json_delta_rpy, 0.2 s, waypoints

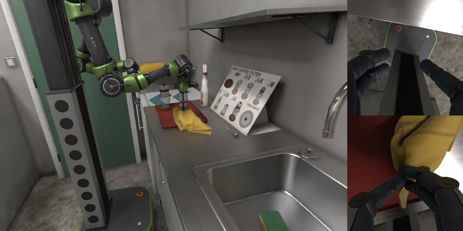R 481 -108 97, -4 -10 -99, -12 -99 10, 0, tips 0 -7 146, 12 5 147, -12 5 147. L 233 99 83, 0 0 -100, 17 -98 0, 40, tips 0 29 145, 12 -28 146, -12 -28 147. Base. Camera 295 -1123 453, 12 92 -36, 99 -15 -6

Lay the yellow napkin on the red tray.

{"right": {"position": {"x": -2.0, "y": 77.6, "z": -42.6}, "rotation": {"roll": 1.3, "pitch": -0.2, "yaw": 3.8}, "thumb": {"thumb_x": 0.0, "thumb_y": 10.6, "thumb_z": -4.3}, "index": {"index_x": 0.0, "index_y": -8.4, "index_z": -3.7}, "middle": {"middle_x": 0.0, "middle_y": -7.4, "middle_z": -3.3}}, "left": {"position": {"x": 0.0, "y": -0.7, "z": 0.0}, "grip": 0.31, "thumb": {"thumb_x": 0.0, "thumb_y": 0.1, "thumb_z": 0.0}, "index": {"index_x": 0.0, "index_y": -0.1, "index_z": -0.1}, "middle": {"middle_x": 0.0, "middle_y": -0.4, "middle_z": -0.1}}, "base": {"forward": 0.0, "left": -0.4, "turn_left": 0.0}}
